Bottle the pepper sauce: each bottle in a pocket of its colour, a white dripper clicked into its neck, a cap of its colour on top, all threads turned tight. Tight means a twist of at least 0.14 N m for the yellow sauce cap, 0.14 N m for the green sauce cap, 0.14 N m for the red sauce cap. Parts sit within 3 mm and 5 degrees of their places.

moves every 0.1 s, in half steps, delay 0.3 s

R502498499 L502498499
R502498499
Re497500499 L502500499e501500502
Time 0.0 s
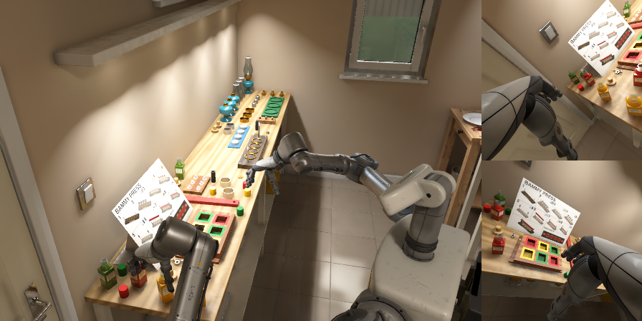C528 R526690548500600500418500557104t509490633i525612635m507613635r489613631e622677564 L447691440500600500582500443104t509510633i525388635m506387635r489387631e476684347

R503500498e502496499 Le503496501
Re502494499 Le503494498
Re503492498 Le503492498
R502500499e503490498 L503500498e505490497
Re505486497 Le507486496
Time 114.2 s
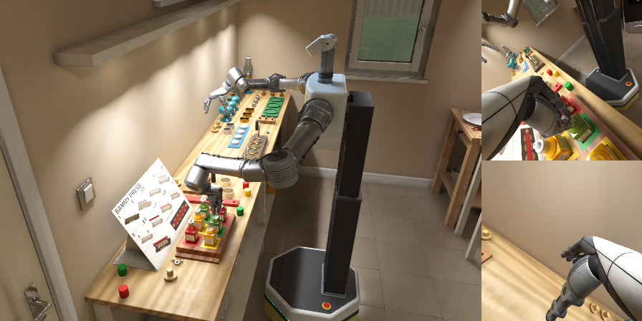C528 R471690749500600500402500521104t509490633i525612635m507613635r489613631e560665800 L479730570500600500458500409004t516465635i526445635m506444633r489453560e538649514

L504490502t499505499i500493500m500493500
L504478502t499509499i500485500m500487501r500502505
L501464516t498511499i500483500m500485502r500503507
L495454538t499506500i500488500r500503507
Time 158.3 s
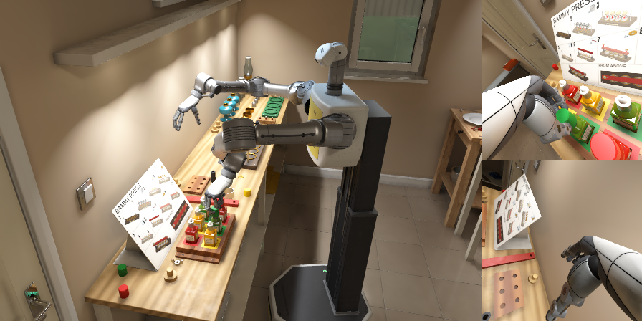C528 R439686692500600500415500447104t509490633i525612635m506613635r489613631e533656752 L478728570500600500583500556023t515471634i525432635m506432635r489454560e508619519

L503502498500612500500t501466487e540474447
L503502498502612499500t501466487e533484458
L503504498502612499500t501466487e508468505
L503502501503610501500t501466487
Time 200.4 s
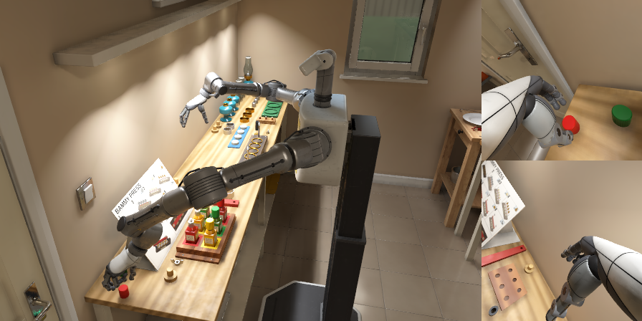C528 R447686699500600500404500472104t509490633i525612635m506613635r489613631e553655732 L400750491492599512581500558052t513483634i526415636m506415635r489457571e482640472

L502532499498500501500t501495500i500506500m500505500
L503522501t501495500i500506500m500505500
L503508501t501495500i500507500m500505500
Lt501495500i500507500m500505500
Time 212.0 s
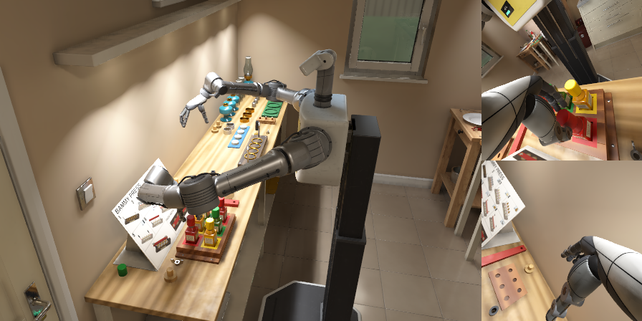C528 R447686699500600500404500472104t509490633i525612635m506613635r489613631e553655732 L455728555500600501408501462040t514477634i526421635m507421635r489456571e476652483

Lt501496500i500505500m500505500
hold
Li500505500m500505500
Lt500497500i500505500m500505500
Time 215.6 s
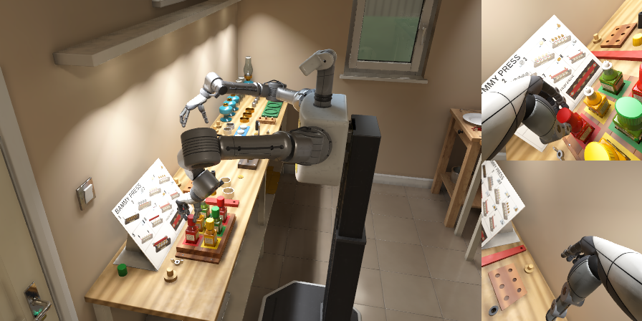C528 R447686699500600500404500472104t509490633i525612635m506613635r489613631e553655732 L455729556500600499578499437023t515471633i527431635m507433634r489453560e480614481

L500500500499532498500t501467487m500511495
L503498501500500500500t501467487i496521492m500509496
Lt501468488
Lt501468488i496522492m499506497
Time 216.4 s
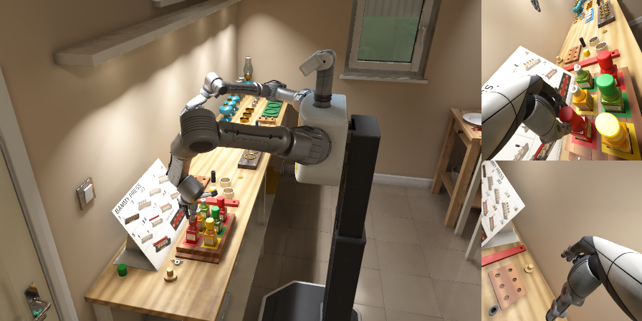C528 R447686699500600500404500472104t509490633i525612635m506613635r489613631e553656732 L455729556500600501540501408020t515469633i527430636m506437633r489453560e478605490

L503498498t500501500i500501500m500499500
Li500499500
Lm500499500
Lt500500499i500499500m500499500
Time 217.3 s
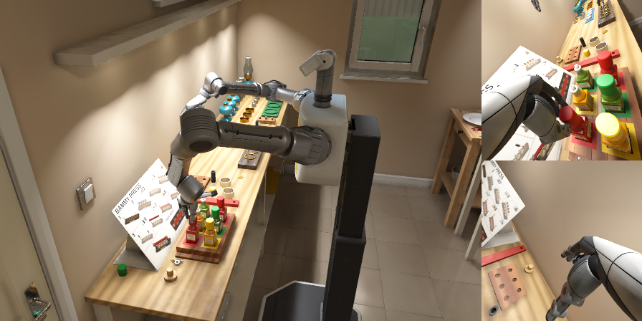C528 R447686699500600500404500472104t509490633i525612635m506613635r489613631e553656732 L455729556500600501540501408025t515472633i527427636m506436633r489453560e478605490

L476442484500470500500t500500501r500501506
L465452477498440501500t500498500
L458468474500418500500r500501503
L459478469499406498500t500499500
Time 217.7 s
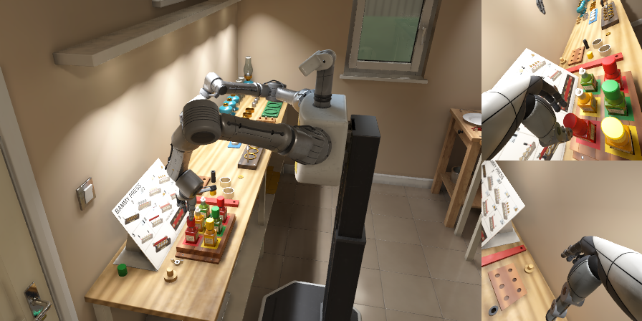C528 R447686699500600500404500472104t509490633i525612635m506613635r489613631e553656732 L453719555500600501545501411042t514479634i526421636m507421635r489455567e482594491

L458484467499408498500r500500501
L459486471498418501500
L463492478498440501500
L471496483498466501500
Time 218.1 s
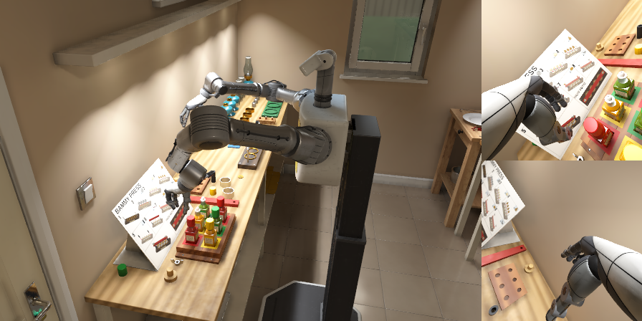C528 R447686699500600500404500472104t509490633i525612635m506613635r489613631e553656732 L445713550500600500583500445041t514478634i526421636m507421635r489457571e486600479

L483498487498484501500
hold
hold
L502498499501500502500
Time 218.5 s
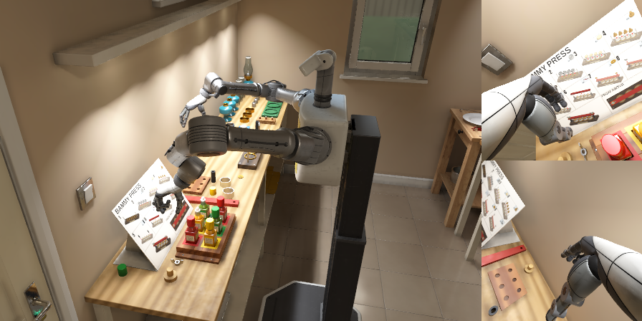C528 R446686699500600500404500472104t509490633i525612635m506613635r489613631e553656732 L436712545501600500599499487041t514478634i526421636m507421635r489456571e485604479

hold
Li500501499
L502490499t500503500i500497499m500497500
L502474496t499506500i500494500m500494500
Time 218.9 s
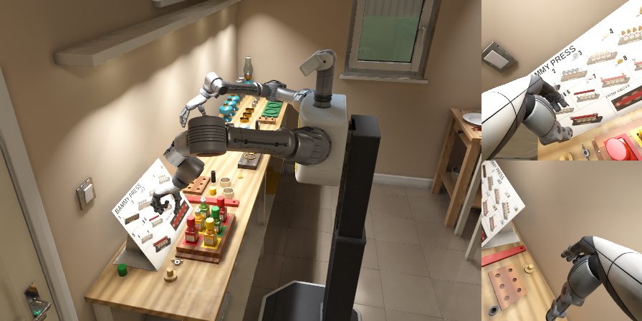C528 R447686699500600500404500472104t509490633i525612635m506613635r489613631e553656732 L436711544500600500599500489041t514478634i526421636m507421635r489456571e485604479

L502446492
L502418487
L496394474
L491382459
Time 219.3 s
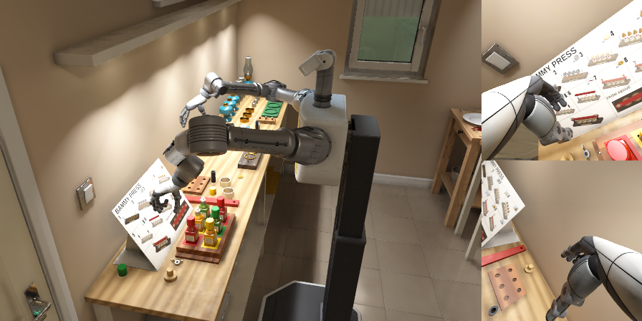C528 R446686699500600500404500472104t509490633i525612635m506613635r489613631e553656732 L436708544500600500599500489048t513481634i526417635m507417635r489456571e487601477

L483384442502500499500e571470447
L477392429503500498500
L464408419506498499500
L448428412509498499500
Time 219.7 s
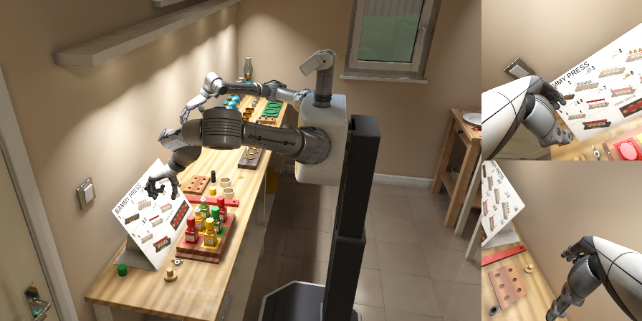C528 R447686699500600500404500472104t509490633i525612635m506613635r489613631e553656732 L434686538499600500599501489052t513483634i526415636m507415635r489456571e501593467

L434462421511498498500
L424498441512498500500
L420540465510496501500
L418574485507498500500e435528536
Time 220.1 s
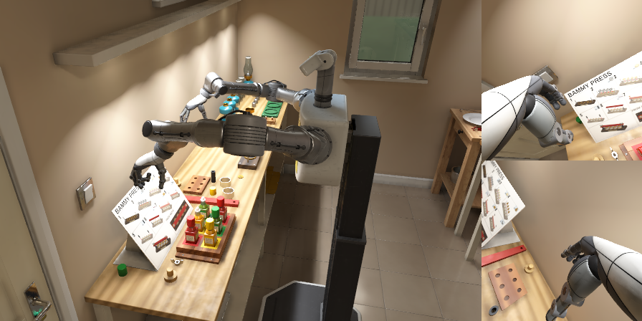C528 R447686699500600500404500472104t509490633i525612635m506613635r489613631e553656732 L425668521501600505599500490052t513483634i526415636m507415635r489456571e511596457

L425600497506498501500
L437614504
L450624507
L460626508501500502500
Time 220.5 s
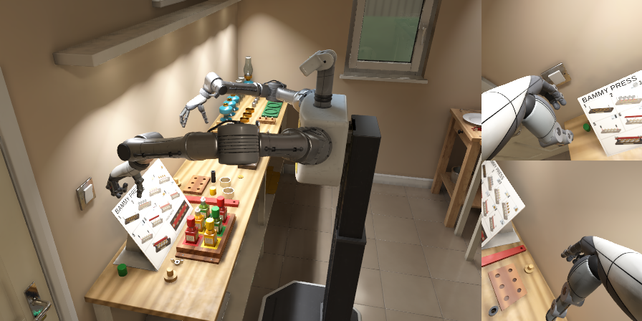C528 R446686699500600500404500472104t509490633i525612635m506613635r489613631e553656732 L409675515502599512600499491052t513483634i526415636m507415635r489456571e503600460

L469630507e442576539
L476634508e446584538
L482636509e452592537
L488638507e460600534
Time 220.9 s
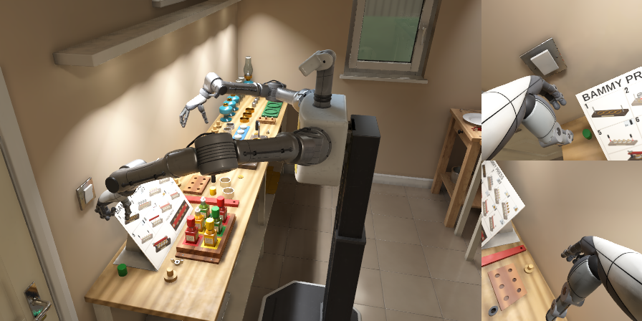C528 R446686699500600500404500472104t509490633i525612635m506613635r489613631e553656732 L396703516502599513600499492052t513483634i526415636m507415635r489456571e487617469

L496630505
L500618504
L505594504
L508566505501500502500
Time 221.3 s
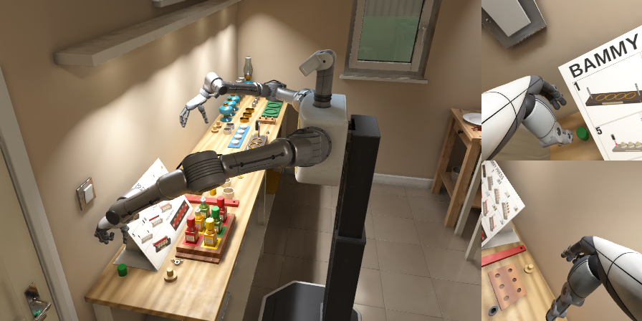C528 R446686699500600500404500472104t509490633i525612635m506613635r489613631e553655732 L391728517502599513600499492052t513483634i526415636m507415635r489456571e481630474

L508534505
L507512503
hold
hold
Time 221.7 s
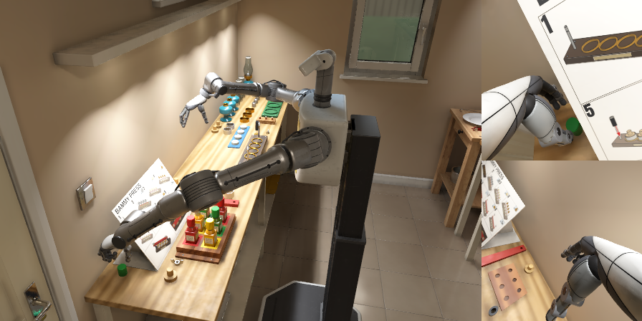C528 R446686699500600500404500472104t509490633i525612635m506613635r489613631e553655732 L391748517502599514600499492052t513483634i526415636m507415635r489456571e479647477

hold
hold
L504506502t501496500i500503500m500502500
L504516502t501493500i500506500m500505500
L504530502
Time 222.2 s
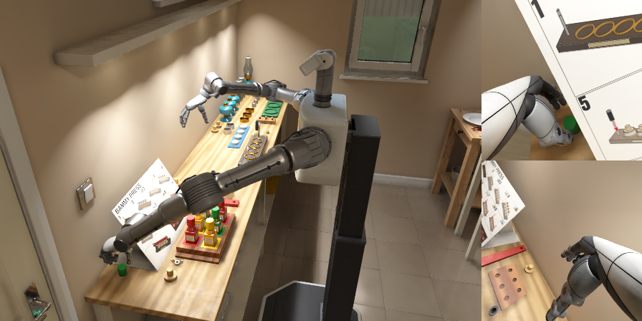C528 R447686699500600500404500472104t509490633i525612635m506613635r489613631e553655732 L391749517501599514600500492052t513483634i526415636m507415635r489456571e479648478

L503538501t501495500i500506500m500505500
L503534501t501496500i500506500m500505500
L503522501t501496500i500506500m500505500e504534507
L504508500t501496500i500507500m500505500e502524503
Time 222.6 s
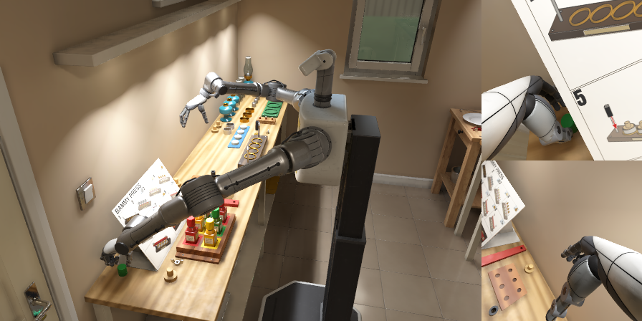C528 R447686699500600500404500472104t509490633i525612635m506613635r489613631e553655732 L391754518501599514600500492041t514477634i526421636m507419635r489456571e479654479

Lt501496500i500507500m500505500e501516502
Lt501496500i500507500m500505500
Lt500501500i499502499m500505500
Lm500505500
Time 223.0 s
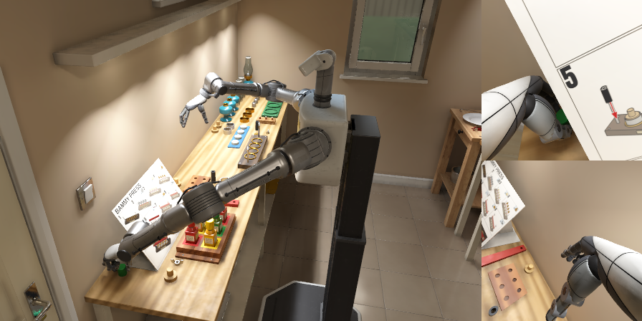C528 R446686699500600500404500472104t509490633i525612635m506613635r489613631e553656732 L391759518501599514600500492030t515473634i526428636m507426635r489456571e480658479

L503498501t501490498i499507498m500503499
Lt503475493i499512497m499507497r500500497
L503496501t503469490i498515496m499510495
L503484501t503472491r500500497
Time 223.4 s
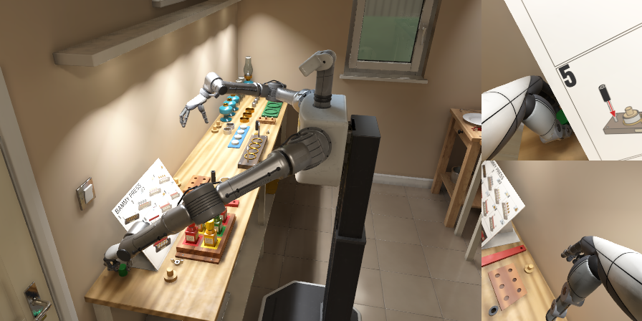C528 R446686699500600500404500472104t509490633i525612635m506613635r489613631e553656732 L391759518501599514600500492028t514475635i525431635m507430636r489456571e480658479

L503466501t502473491i497516495m500511495r500500497
L504436500t502474492r500500497
L507410500t502473492r500500497
L516390499t503471490m499511495r500499497
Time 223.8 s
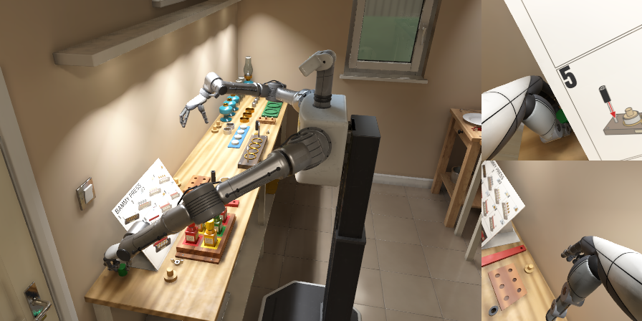C528 R446686699500600500404500472104t509490633i525612635m506613635r489613631e553656732 L391758518501599514600500492024t515471634i526431636m506430635r489456568e480657478

L527380498t503468488i497518494m499513494r500499497
L536378494t504465486i496520493m499515494r500499497
L547382492t504463485m500515493r500499497
L559392489t504464485i496521492
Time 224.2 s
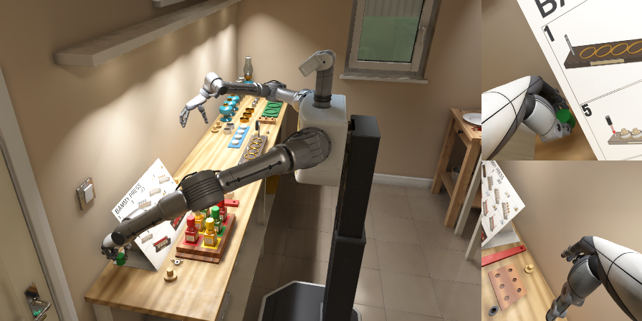C528 R446686699500600500404500472104t509490633i525612635m506613635r489613631e553656732 L393738517501599514600501492024t515471634i526432636m507430635r489456564e481636473

L568400488t503464486r500499499
L577410488499498498500t503464486m499516493r500499499
L581418487499496498500t503464485
L584430488501492497500t503464485
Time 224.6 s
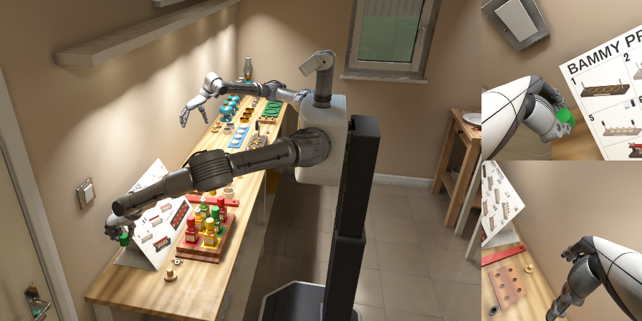C528 R447686699500600500404500472104t509490633i525612635m506613635r489613631e553656732 L403715515500599514600501492023t515470634i527432636m507430635r489454561e492618464

L585440489501484497500t503464485
L588450490501474497500t503464485
L589458492501462497500t503464485e548476479
L587466496499452498500t503464486
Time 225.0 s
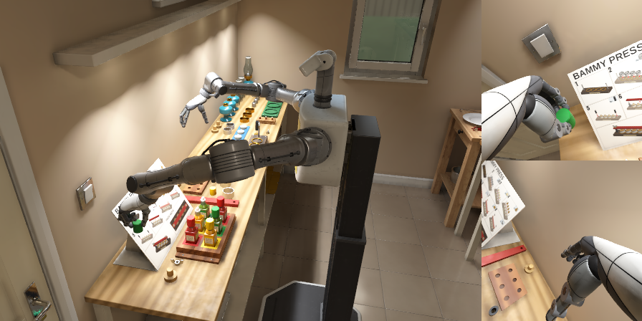C528 R447686699500600500404500472104t509490633i525612635m506613635r489613631e553656732 L419699512499599514600501497023t515470634i528432636m507430635r489454560e507609454

L583472500499442498500t503464486
L581480506499432498500t503464485
L582486510499426498500t504464485
L579494517498420497500t504464485
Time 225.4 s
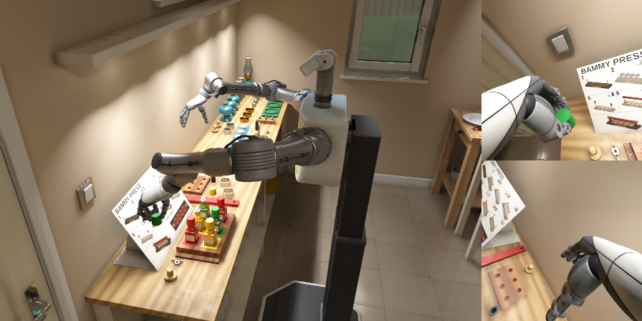C528 R447686699500600500404500472104t509490633i525612635m506613635r489613631e553656732 L437691510495599514596501527023t515470634i528432636m507430635r489454560e517605449

L574496525498414497500t504464485e413476568
L569498532498410497500t504464486e399476588
L565498540499408498500t504464486e401478599
L560502547498406497500t504464486e403490602
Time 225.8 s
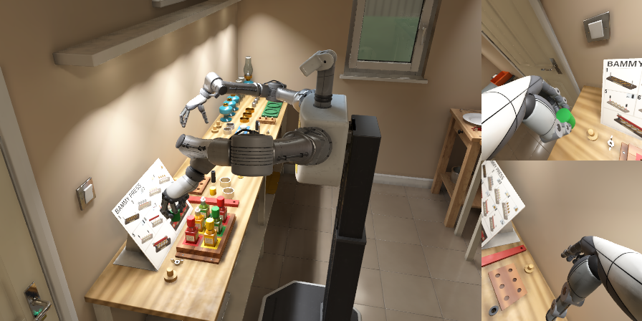C528 R447686699500600500404500472104t509490633i525612635m506613635r489613631e553656732 L453689512489599510568500573023t515470634i528432636m507430635r489454560e507601457

L555506555498404497500t504464485e411508600
L545512564501404497500t504464485e420522592
L535516572501406497500t504464486e432530584
L525518581501408497500t504464486e440534577
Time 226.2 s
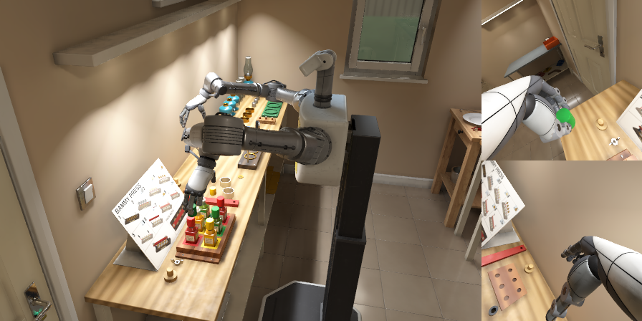C528 R446686699500600500404500472104t509490633i525612635m506613635r489613631e553656732 L464689519485599503516500599023t515470634i528432636m507430635r489454560e493598471

L517520588501412497500t504464486e449540569
L506520597502416499500t504464486e455540568
L501524603502422499500t504464486e460544568
L492528609504430500500t504464486e464544567
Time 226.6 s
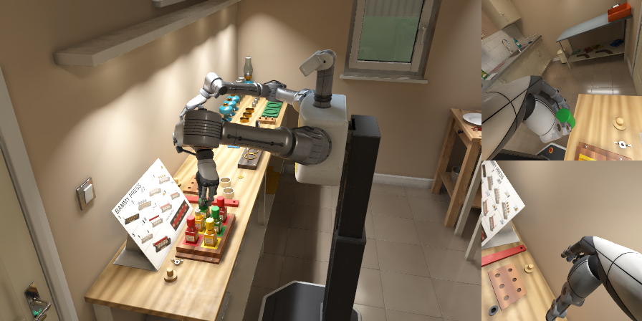C528 R447686699500600500404500472104t509490633i525612635m506613635r489613631e553656732 L472692536488599491443500582023t515470634i528432636m507430635r489454560e477605493

L485532613504438500500t504464486e467550568
L480534616503446501500t504464485e467564572
L477538615503456501500t504464485e472562576
L475548612503466501500t504464485
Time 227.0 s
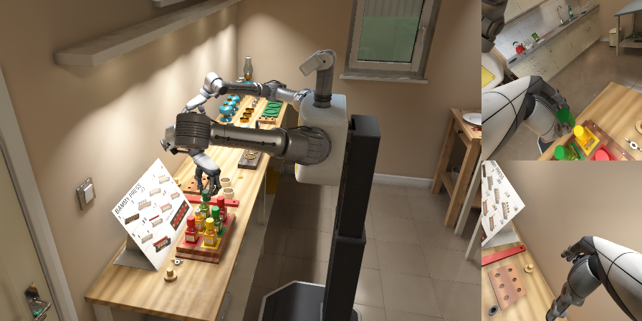C528 R447686699500600500404500472104t509490633i525612635m506613635r489613631e553656732 L472697558494599486409500541023t515470634i528432636m507430635r489454560e469614507

L478554608503476501500t504464485
L480558590504486502500t504464485
L486558568504492502500t504464485i495522491
L492550540t504464485
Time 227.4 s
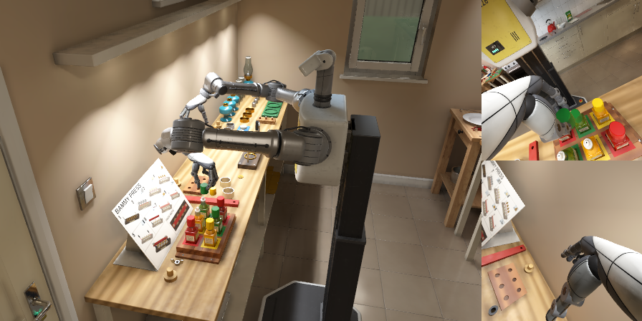C528 R447686699500600500404500472104t509490633i525612635m506613635r489613631e553656732 L467706582499599484401501513023t515470634i528432636m507430635r489454560e465626525

L497536518t504464485
L500518504t504464486
L502506499t504464486
Lt504464485
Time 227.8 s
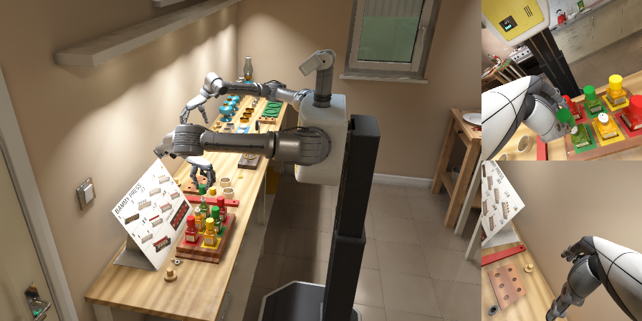C528 R447686699500600500404500472104t509490633i525612635m506613635r489613631e553656732 L464717594499599485400500508023t515470634i528432636m507430635r489454560e464635535

Lt504464485
Lt504464485
Lt504464485
L502498496t504464485
L501498494t504464485
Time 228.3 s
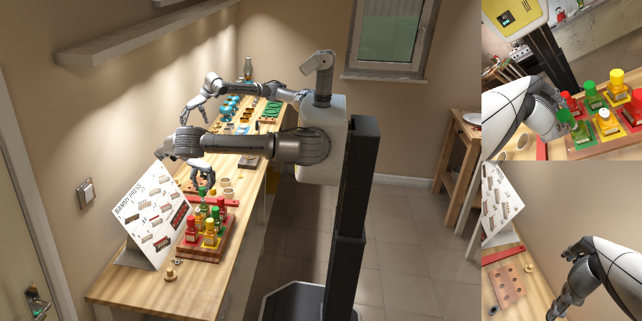C528 R447686699500600500404500472104t509490633i525612635m506613635r489613631e553656732 L464719595499599486400500508023t515470634i528432636m507430635r489454560e464635535

Lt504464485
Lt504464485
Lt504464485
Lt504464485
L503502498t504464485
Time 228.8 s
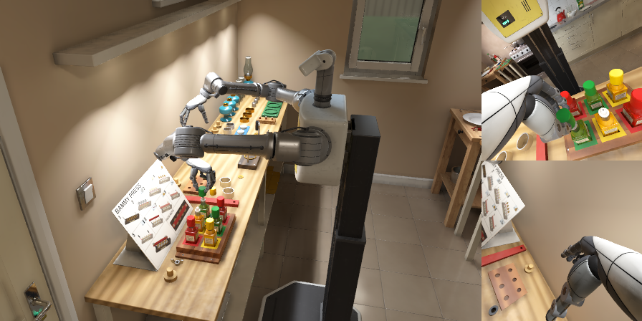C528 R447686699500600500404500472104t509490633i525612635m506613635r489613631e553656732 L463719594499599486400500508023t515470634i528432636m507430635r489454560e464635535

L504506495t504464485
L505514492t504464485
L504524495t504464485
L503530498t504464485
L502530499t504464485
L501522497t504464485
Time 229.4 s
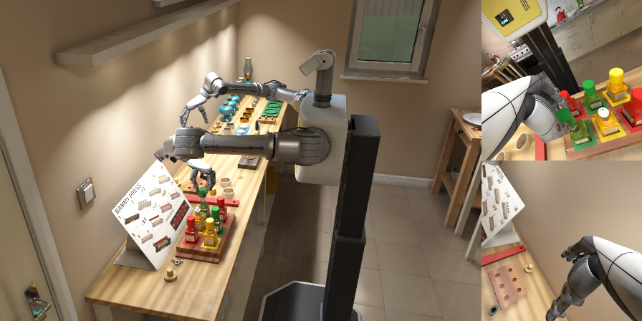C528 R447686699500600500404500472104t509490633i525612635m506613635r489613631e553656732 L464721594499599486400500508023t515470634i528432636m507430635r489454560e464637535

L502514496t504464485
L502506496500516500500t504464485
L503502498500542500500t504464485
L503500498501568502500t504464485
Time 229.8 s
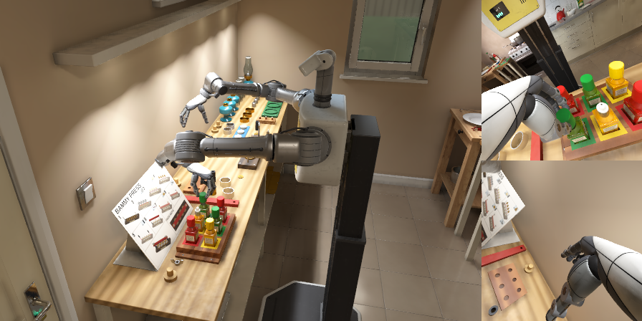C528 R447686699500600500404500472104t509490633i525612635m506613635r489613631e553656732 L464727594499599486400500508023t515470634i528432636m507430635r489454560e464641536

L505500497501588502500t504464485
L504500495500598500500t504464485e510468565
L502500496500604500500t504464485m499515493
L504500495498606501500t504464485
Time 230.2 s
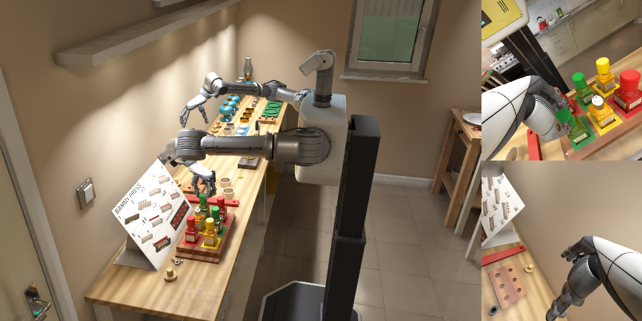C528 R447686699500600500404500472104t509490633i525612635m506613635r489613631e553656732 L464728594495599487406500534023t515470634i528433636m507430635r489454560e465640542

L504500495499606503500t504464485
L502500496500604500500t504464485
L502500496500606500500t504464485
L500500496500606500500t504464485
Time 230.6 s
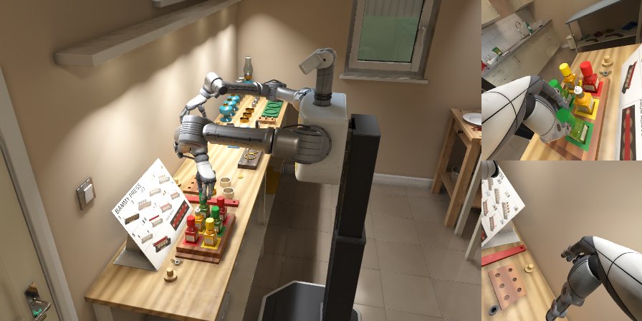C528 R447686699500600500404500472104t509490633i525612635m506613635r489613631e553655732 L464728594488599494454499589023t515470634i528433636m507430635r489454560e467632553

L500500496501604502500t504464485
L501500497501604502500t504464486e510454496
L502500496500604500500t504464485
L501500497500606500500t504464485
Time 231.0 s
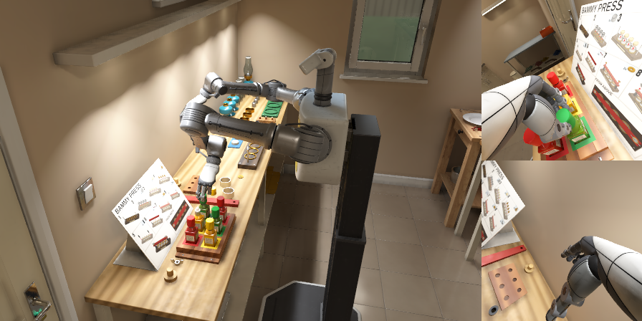C528 R447686699500600500404500472104t509490633i525612635m506613635r489613631e553655732 L464728594487599506537499593023t515471634i528433636m507430635r489454560e469619555

L499500498500604500500t504464485
L501502497500602500500t504463485e502462458
L501502497500604500500t504463485
L501502497502604499500t504463485m500515494e494484414
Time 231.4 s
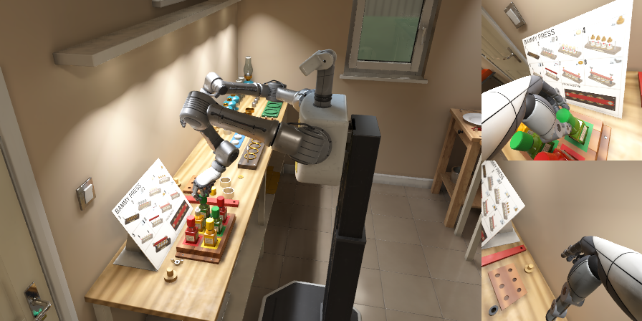C528 R447686699500600500404500472104t509490633i525612635m506613635r489613631e553656732 L464728594493599513587499549023t515471634i528433636m507430635r489454560e470611552

L501502497502604499500t504463485i494522491e487510376
L500502496502602499500t504463485e490524370
L499502494502600499500t504463485e498520405
L500502496502602499500t504463485i497522492m499514494e501502464
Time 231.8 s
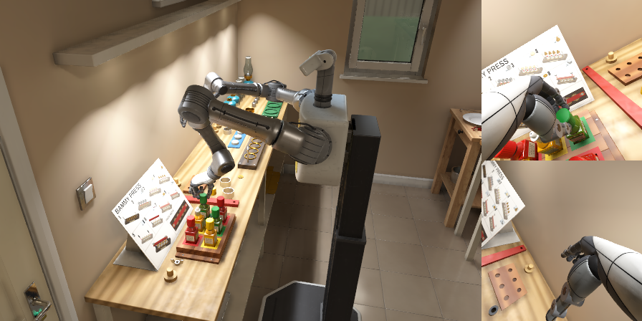C528 R447686699500600500404500472104t509490633i525612635m506613635r489613631e553656732 L464728594504599513597499475023t515471634i528433636m507430634r489454560e470604540

L501502502502602499500t504463485
L499502503503602498500t504463485m499515494e504476587
L501502502502602499500t504464485
L499502503502604499500t504463485e505506603
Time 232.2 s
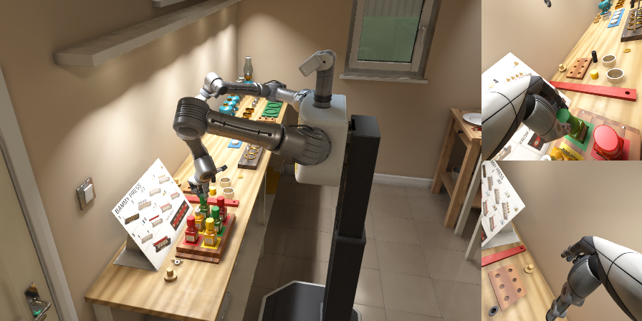C528 R447686699500600500404500472104t509490633i525612635m506613635r489613631e553655732 L464728594513599505545499411023t515471634i525432636m507430635r489454560e469605524

L500502500499604498500t504464485i496522491e505520607
L500502500499604498500t504463485e508530608
L503502501500602500500t504464485e516532613
L503500501500580500500t504464486
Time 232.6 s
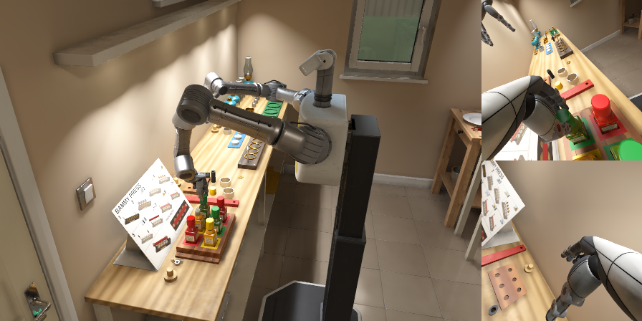C528 R447686699500600500404500472104t509490633i525612635m506613635r489613631e553656732 L464728594513599496471500404023t515471634i526432636m507430635r489454560e471603544

L501500502498540501500t504463486
Lt504463486
L501500497t504463485
Lt504463485
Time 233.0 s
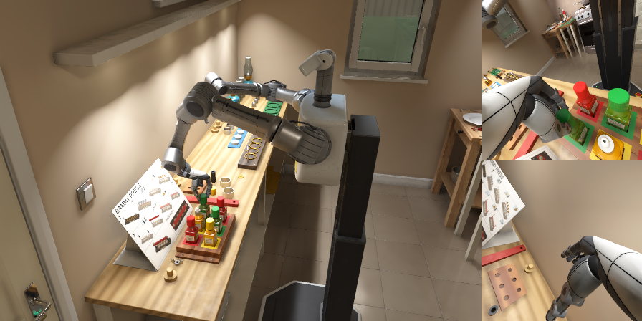C528 R447686700500600500404500472104t509490633i525612635m506613635r489613631e553656732 L464728594509599489419500441023t515471634i525432636m507430635r489454560e474607561

Lt501480494i499511496m500508497
Lt500501500i500501500m500501500
L502498499i500499500m500499500
hold
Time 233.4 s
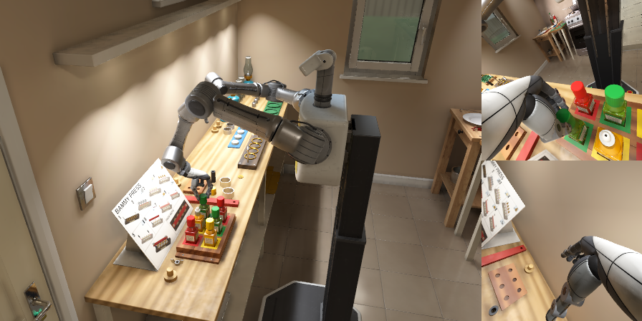C528 R447686699500600500404500472104t509490633i525612635m506613635r489613631e553656732 L464728594508599488419500442024t515471634i525432636m507430635r489454560e474607561

L501500497501486502500t500500499i499499500m500499500e498502497
L501500497503458501500i499499500m500499500
L501498497504428502500t499504500i499495500m500495500r500500501
L502498496506406506500t499506500i500490499m500490500r500502505
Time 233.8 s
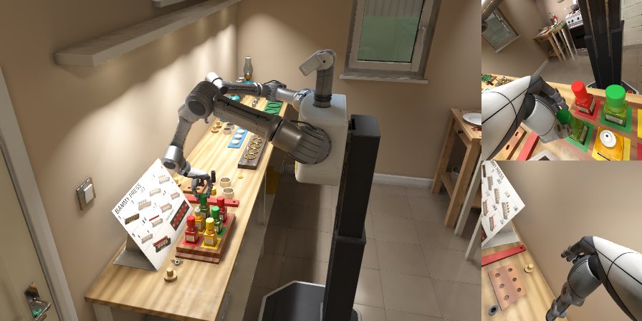C528 R447686699500600500404500472104t509490633i525612635m506613635r489613631e553656732 L464728594508599488419500442028t515473634i526430636m507429635r489454560e474607562

L502496496506396510500t499505500i500491499m500493500r500503507
L502496496505392511500t500501500i501496499m500497500r500503507
L505498497502396511500m500501500r500501506
L508500497500408507500i500502500r500500504
